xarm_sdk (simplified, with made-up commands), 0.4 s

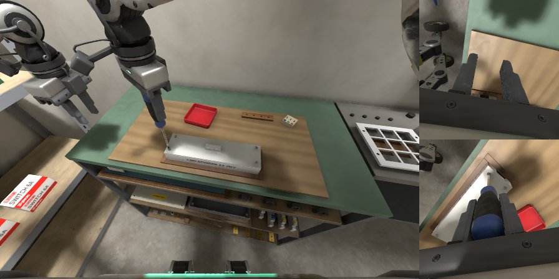R 404 128 210, 0 0 -100, 73 68 0, 29. L 441 339 169, 0 0 -100, 98 -19 0, 33. Base. Head 0 50. Camera 117 0 451, 64 0 -77, 0 -100 0
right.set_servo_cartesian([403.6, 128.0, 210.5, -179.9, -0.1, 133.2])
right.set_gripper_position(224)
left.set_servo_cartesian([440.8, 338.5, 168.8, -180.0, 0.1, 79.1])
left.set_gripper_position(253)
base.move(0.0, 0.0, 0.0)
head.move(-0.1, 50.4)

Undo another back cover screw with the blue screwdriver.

right.set_servo_cartesian([403.5, 127.7, 204.4, -179.9, -0.1, 109.6])
right.set_gripper_position(0)
left.set_servo_cartesian([440.5, 338.6, 168.8, -180.0, 0.1, 79.1])
base.move(-0.2, 0.0, 0.0)
head.move(0.0, 50.3)
